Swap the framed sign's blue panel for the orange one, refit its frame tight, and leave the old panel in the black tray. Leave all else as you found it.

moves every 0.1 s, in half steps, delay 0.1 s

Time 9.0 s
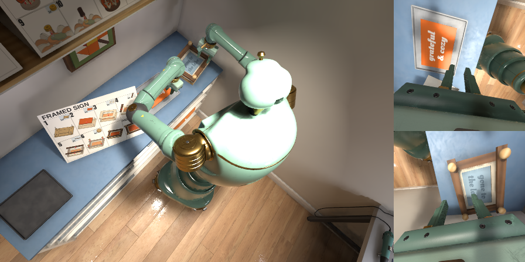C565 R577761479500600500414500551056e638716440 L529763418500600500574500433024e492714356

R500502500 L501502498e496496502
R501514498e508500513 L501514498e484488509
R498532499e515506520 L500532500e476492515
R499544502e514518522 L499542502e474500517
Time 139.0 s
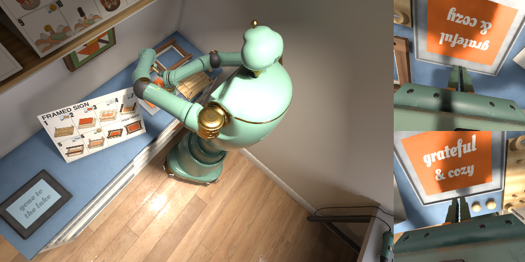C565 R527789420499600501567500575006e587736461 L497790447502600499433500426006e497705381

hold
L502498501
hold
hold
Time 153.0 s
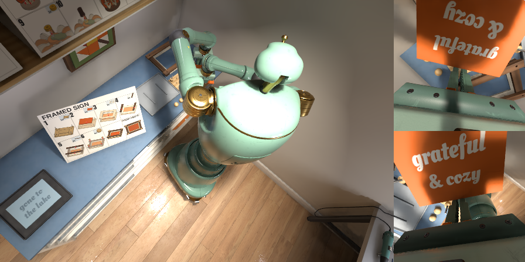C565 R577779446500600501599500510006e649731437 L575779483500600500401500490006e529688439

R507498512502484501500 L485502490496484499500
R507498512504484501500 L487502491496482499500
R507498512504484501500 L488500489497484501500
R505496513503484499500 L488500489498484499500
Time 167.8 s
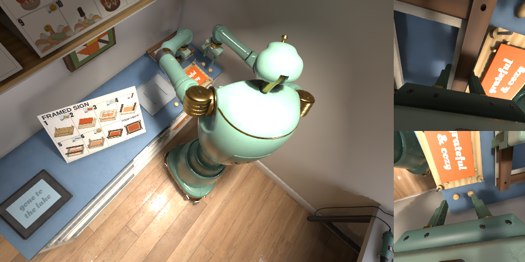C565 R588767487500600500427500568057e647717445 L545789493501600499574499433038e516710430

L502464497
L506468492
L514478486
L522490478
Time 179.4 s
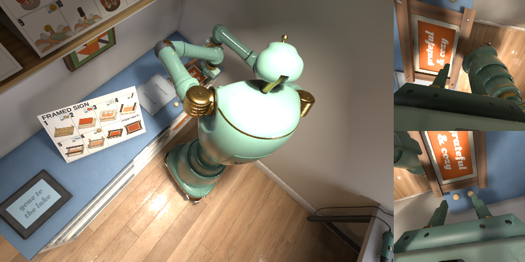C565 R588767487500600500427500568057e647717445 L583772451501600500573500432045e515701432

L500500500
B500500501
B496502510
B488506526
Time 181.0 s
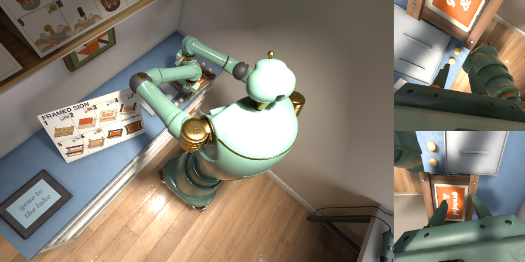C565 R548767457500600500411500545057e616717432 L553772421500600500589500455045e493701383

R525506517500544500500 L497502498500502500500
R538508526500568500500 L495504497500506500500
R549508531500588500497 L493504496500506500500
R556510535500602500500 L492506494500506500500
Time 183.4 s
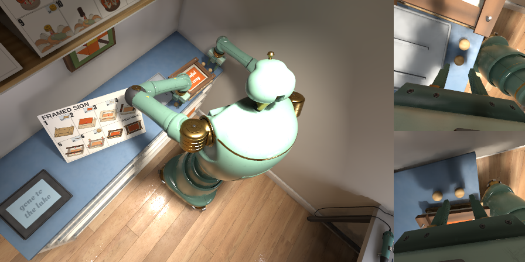C565 R600789491500600500578500437047e652724441 L544790416501600500578500437045e489712375

hold
hold
R500512500 L501514503
R500528500 L502530504
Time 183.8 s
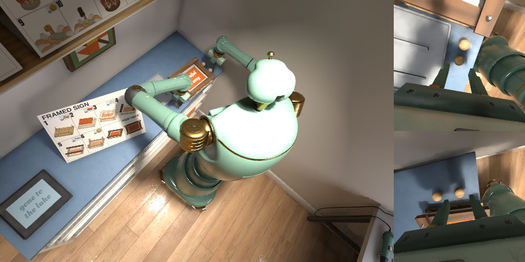C565 R600790491500600500578500437047e651725440 L544790417501600500578500437045e489713375

R501540498 L502540504
R500542500 L501542506
R500536500500500500500 L501538503502500501500
R501526498 L500528500
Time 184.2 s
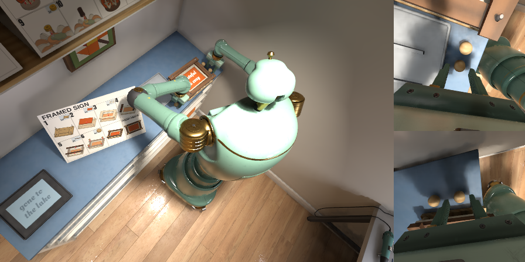C565 R600798491500600500578500437047e647727439 L544799418501600500578500437045e492718375

R501514498 L500514500
hold
hold
R500498500500500500460 L501498498500500500460
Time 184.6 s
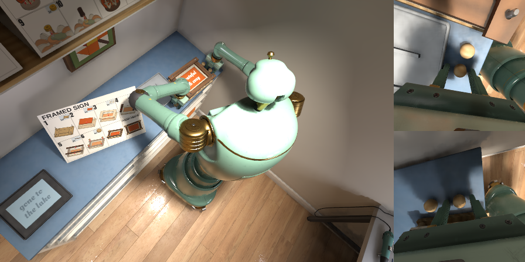C565 R600801491500600500578500437047e647727438 L544802418500600501578500437045e493719375

R500498500500500500460 L501498498500500500460
R498498499500500500471 L501500498500500500466
L500500500
hold
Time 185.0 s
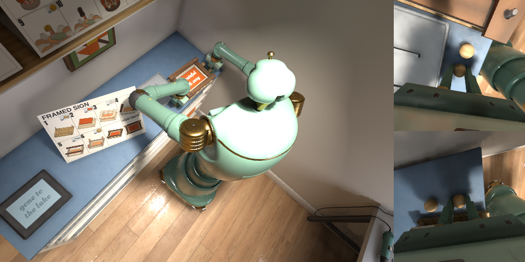C565 R600801491500600500578500437027e646727438 L544802418500600500578500437027e493719375

hold
hold
R501480498 L501478498
R500458500 L501456498
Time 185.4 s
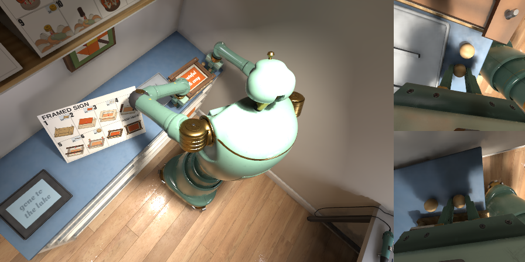C565 R600801491500600500578500437027e646727438 L544802418500600500578500437027e493719375

R502434501 L500432500
R501420498500496500500 L499416502500498500500
R501416496500476500500 L498414506500490500500
R500426493498452499500 L497426512497478501500
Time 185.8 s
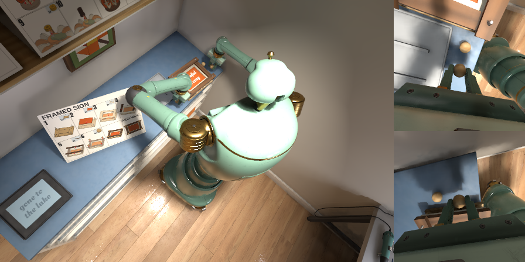C565 R600788491500600500579501438027e652725441 L544789418500600501578501438027e489711376

R501458491498424499500 L495456521497464501500
R501486488498404499500 L495484528500456500500
R500498486498394499500 L493498532500452500500
R500498486498392499500 L492500530500450500500
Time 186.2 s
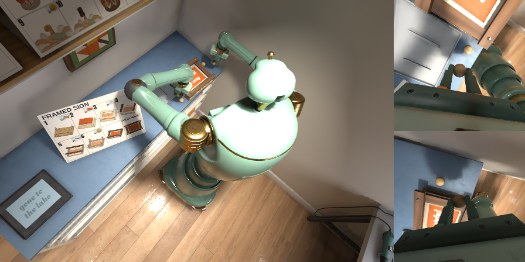C565 R600778489500600500600500498027e656722442 L543778423500600500593500463027e489704379

R500500486499394502500 L493498529500452500500
R500500486499394502500 L494498530500452500500
R502500487498394499500 L494500530500452500500
R500498486498392499500 L493500529501450498500
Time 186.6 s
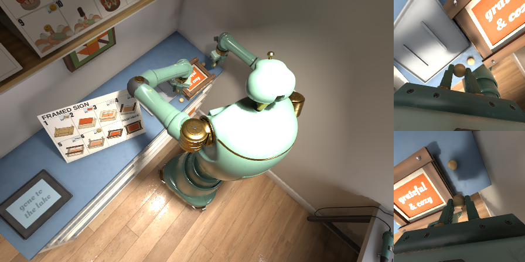C565 R600778486500600500577500564027e658723441 L542778429500600500600500495027e491703381

R500498486500392500500 L493498529503450499500
R500498486500394500500 L494498530502452501500
R502500487500394500500 L494498530500452500500
R502500487499394502500 L494498530500452500500
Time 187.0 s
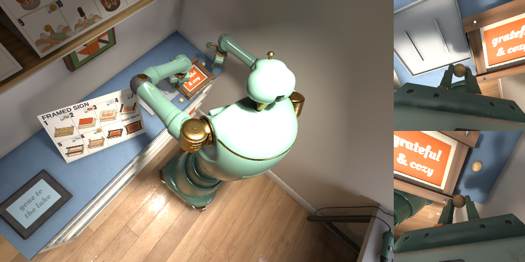C565 R600778483500600500505500600027e659725441 L540778436500600500594500533027e494703384

R500498486499394502500 L493500529500452500500
R500498486500394500500 L493500529500452500500
R500500486500392500500 L493498529500452500500
R500500486500392500500 L494498530502452501500
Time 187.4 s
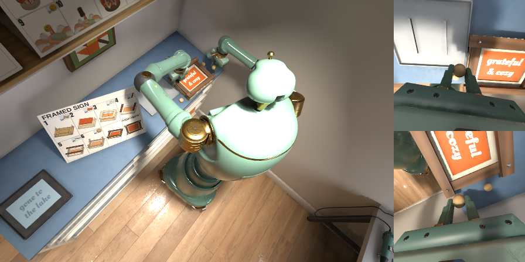C565 R600778480500600500424500564027e661726440 L538778444500600500572500569027e499702388

R500498486500394500500 L494498530502452501500
R500498486500394500500 L493498529500452500500
R502500487499394502500 L493498529501452498500
R502500487499392502500 L494500530501452498500
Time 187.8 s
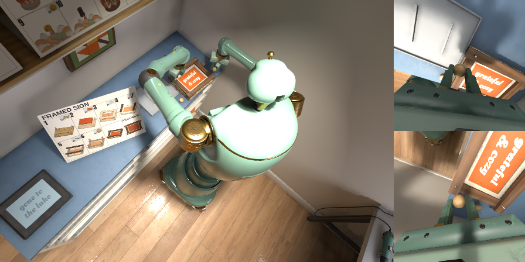C565 R600778477500600500401500488027e662727439 L537778450500600499542501591027e503701391

R500498486500394500500 L494500530502452501500
R500498486500394500500 L494500530502452501500
R502500487498400499500 L494498527500456500500
R501500488500412500500 L494502523500460500500
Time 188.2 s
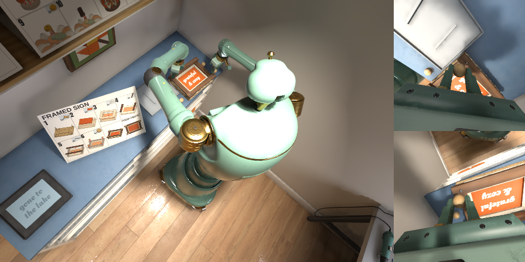C565 R600778474500600500433500426027e663728438 L536778457500600500511500599027e507701394

R498508492499438502500e498514492 L496514517502472501500
R499516494500464500500 L496524509502484501500
R501514496500484500500 L499518504
R501504498500496500500 L500506500
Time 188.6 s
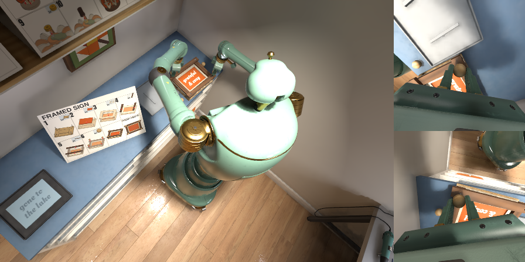C565 R600781472500600500478500403027e663731436 L535782461500600500488500599027e512704396

L501500498500500500500
hold
hold
hold
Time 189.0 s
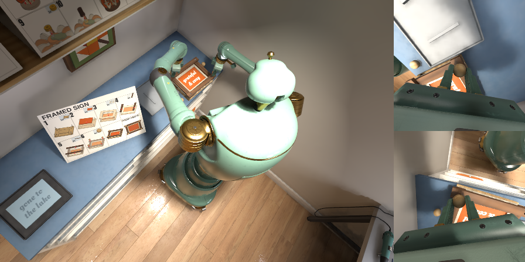C565 R600781472500600500478500402027e663731436 L535782461500600500487500599027e512704396

hold
R499506497 L506502499
R498512496 L510506499
R498510496503498499500 L509506501
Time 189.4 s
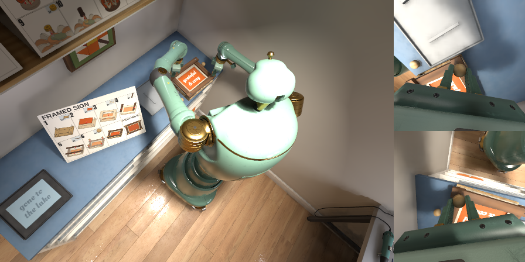C565 R600781472500600499478499402027e663731436 L535783461500600500488500599027e513704396

hold
R501498498500500500500
R501498498 L499498497
hold
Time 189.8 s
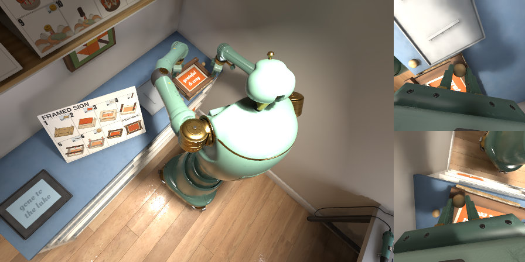C565 R600783472500600500479500402027e663732436 L536783461500600500488500599027e514705396

hold
hold
R500506500 L501506498
R501514498 L499514497
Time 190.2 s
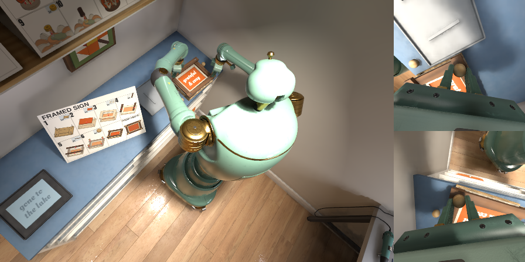C565 R600783472500600500479500402027e663732436 L536783461500600500488500599027e513705396

R499516497 L499516497
R498514499 L500514500
R501508498 L501508498
R501504498
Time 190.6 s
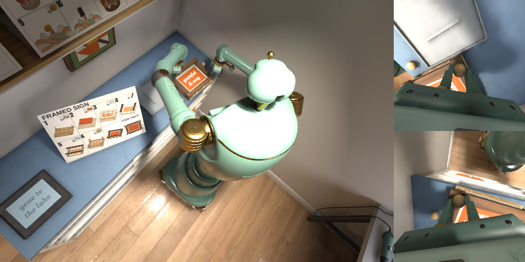C565 R600786472500600500479500402027e663733435 L536787461500600500488500599027e515707396

hold
hold
R501504498500546500500 L500504500500546500500
R501504498500594500500 L500504500500592500500e501506498
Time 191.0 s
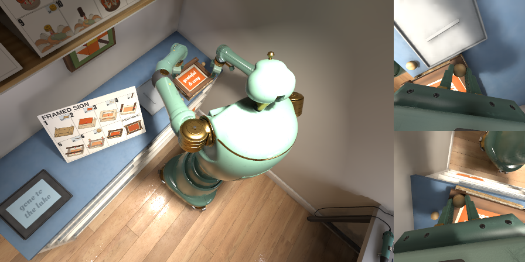C565 R600786472500600500479500402027e663733435 L536787461500600500488500599027e515707396

R499504497500608500500 L500504500500608500500
R499504497500610500500 L500504500500610500500
R499504497500612500500 L500504500501612498500
R498504496500610500500 L502504501501610498500
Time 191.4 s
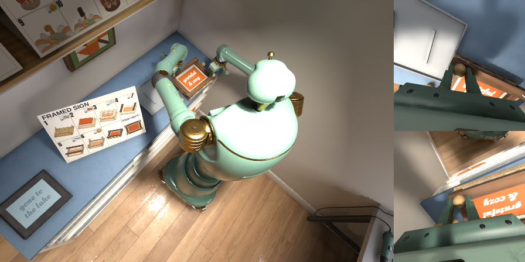C565 R600786472500600500412500453027e663733435 L536787460500600500567500574027e514709395

R498504496500612500500e497506493 L502504501500612500500e503506499
R498504496500610500500 L503504502501610498500
R496504495500610500500 L503504502501612498500
R495504497499610502500 L505502503501610498500
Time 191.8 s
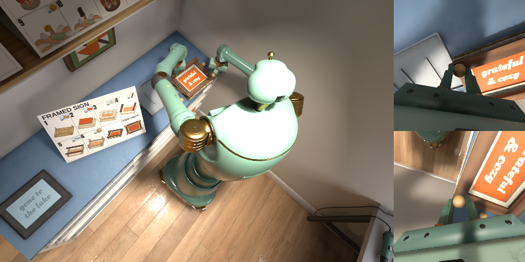C565 R601786472500600501403500524027e663734435 L536787460500600500599500510027e514710395

R495504497499610502500 L506502502501610498500
R495504497501612503500 L506504502501612498500
R492504497501612503500 L509504501501612498500e504504501
R494504498501612503500 L509504501501612498500e503502499
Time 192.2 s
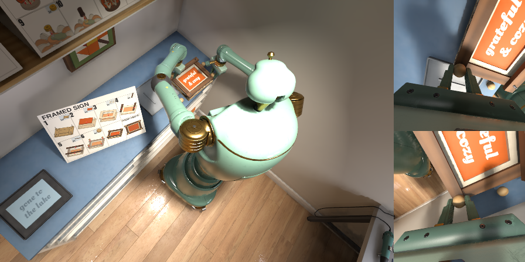C565 R601786472501600500452500588027e663733435 L535787460499600500575500433027e514712394

R493504500502610501500 L510504499501610498500e503506499
R494504501502610501500 L510502499501610498500e501508498
R494504501502610501500 L508504498499612497500e503508499
R496504499502612501500 L506502499500612500500
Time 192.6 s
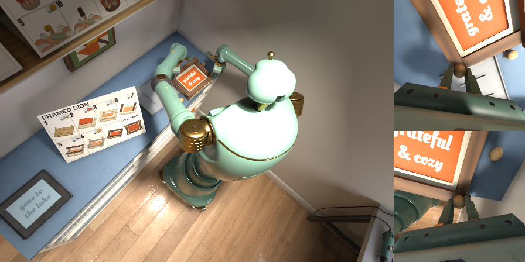C565 R601786472501600500543500590026e662734435 L535787461499600500490500400026e515713394

R496504499503612502500 L506502499500612500500
R497504501502610501500e497508493 L506502499499610497500
R497504501502610501500 L506502499499610497500
R497504501502610501500 L506502499500612500500
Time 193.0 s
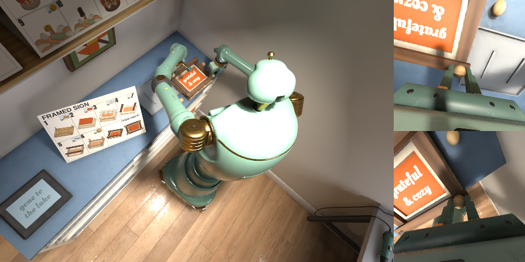C565 R600786471500600500592500538026e662734434 L535787461499600500426500433026e515714393

R497504501502612501500 L506502499500612500500
R497504501502604501500 L506502499498604499500
R497504501502564501500 L506502499498564499500
R497504501502524501520 L504502498498524499520
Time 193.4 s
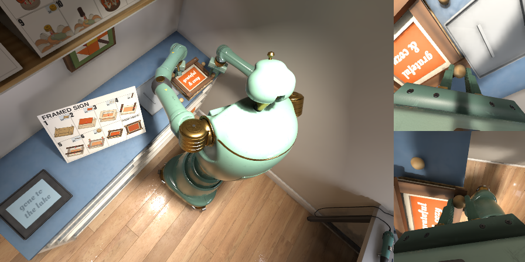C565 R600786471500600500589500454026e662734434 L536787461499600500401499514026e516716393

hold
R500500500500500500500 L501502498500500500500
L501498498
R501498498500492500500 L500498500500492500500
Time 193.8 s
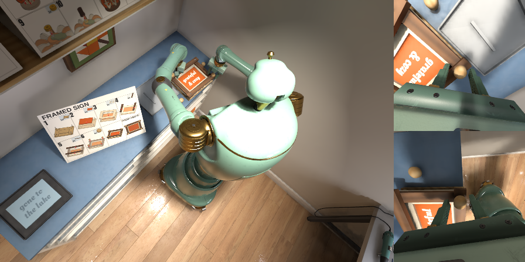C565 R600787472500600500587500450046e662735434 L536787461500600500402500518046e516716393

R500500500500454500500 L500498500500454500500e498490503
R500500500500412500500 L500500500500412500500
R500498500500394500500 L500498500500394500500
R501498498500390500500 L501500498500392500500
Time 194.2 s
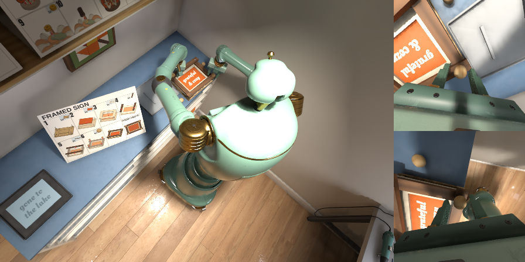C565 R600787472500600500598500482046e662734434 L536787461500600500401500484046e515715393

R501500498500390500500 L501500498500390500500
R500500500500390500500e499504497 L501500498500390500500
R500498500500390500500 L501498498500390500500e498490503
R501498498498390499500 L500498500498390499500
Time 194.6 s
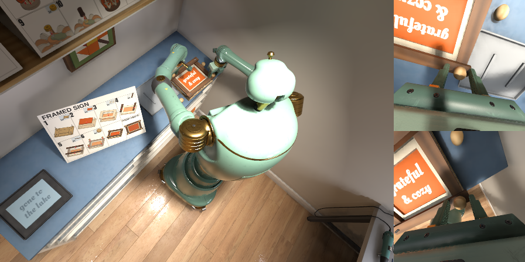C565 R600787472500600501572500569046e662734434 L536787461500600500455500411046e515714393

R501500498498390499500 L500498500498390499500
R500500500500392500500 L501500498500392500500
R500498500500392500500 L498498499500390500500
R500498500500392500500 L498498499500392500500e499490504
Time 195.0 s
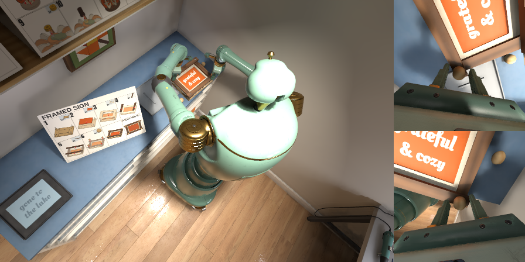C565 R600787472500600500497500600046e662734434 L536787461500600500536500407046e515713394

R501500498500390500500 L501500498498390499500
R501500498500390500500e499504497 L501500498498390499500
R500500500500390500500 L501498498500392500500
R498500499500390500500 L500498500500390500500
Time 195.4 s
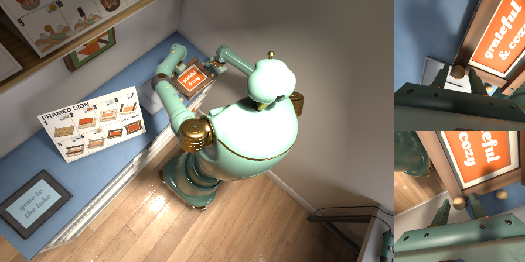C565 R600787472500600500431500573046e662734434 L536787461500600500589500455046e515712394

R500498500500392500500 L500498500498390499500e501490506
R501498498500392500500 L501500498498392499500
R501498498500392500500 L501498498500392500500
R500498500500390500500 L501498498500390500500
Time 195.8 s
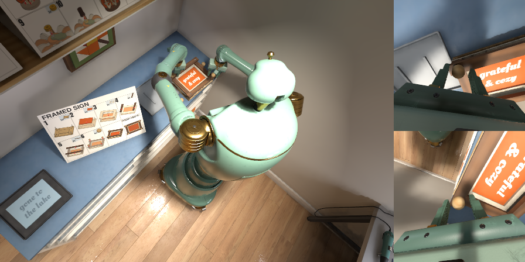C565 R600787472500600500400500497046e663734435 L536787461500600500593500536046e515710395

R500500500500390500500 L499500497500390500500
R501500498500390500500 L500500500500392500500e504486505
R501500498500392500500e498504496 L500498500498392499500
R501500498500398500500 L500496500500398500500
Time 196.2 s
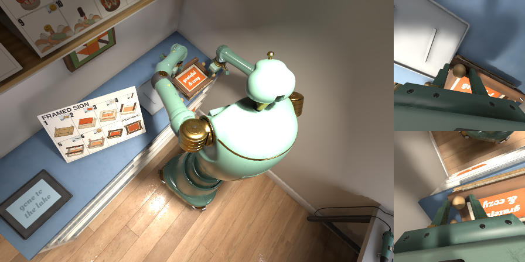C565 R600787472500600500435500424046e663733435 L536788461500600500536500593046e515708395

R499500497500436500500 L501500498500436500500
R500498500500478500500 L501500498500478500500
hold
hold
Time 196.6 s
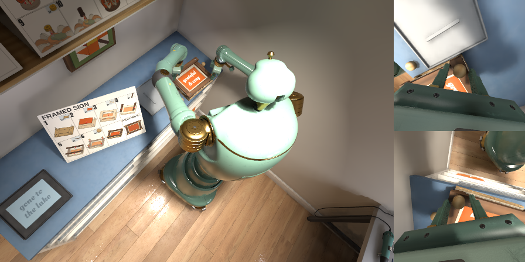C565 R600787472500600500479500402046e663733435 L536787461500600500487500599046e515707396

L500498500
hold
hold
R498496499 L498496499
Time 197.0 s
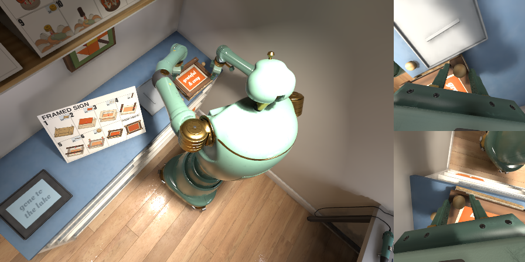C565 R600787472500600500479500402046e663733435 L536787461500600500487500599046e515707396

R498496499500500500460 L498494499500500500460
R500496500500500500460 L498494499500500500460
R500498500500500500462 L500496500500500500465
L500498500
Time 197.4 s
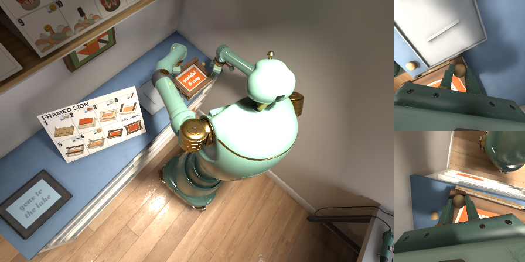C565 R600786472500600500479500402026e662733435 L536787461500600500488500599026e515707396

R501498498500508500500 L500498500500508500500
R501498498500546500500 L500498500500546500500
R501498498500588500500 L500498500501588498500
R501498498500606500500 L499498497501606498500
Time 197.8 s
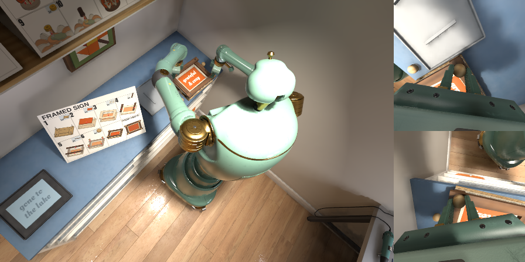C565 R600786472500600500464500407026e662733435 L536787461500600500503500600026e515707396

R501498498500610500500 L499498497500610500500
R501498498500608500500 L501498498500608500500e499504497
R499498497500608500500 L501498498501608498500
R498498499500610500500 L503498499501610498500
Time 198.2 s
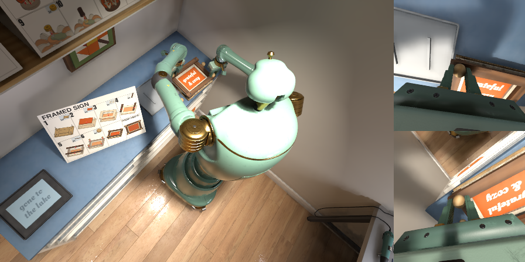C565 R600786472500600500407500462026e663733435 L536787461500600500575500566026e515709395

R497498498501610498500e495504497 L503498499501610498500
R497498498501610498500 L503498499501610498500
R497498498500610500500 L504498501501610498500
R497498498500610500500 L506498499501612498500e500502500
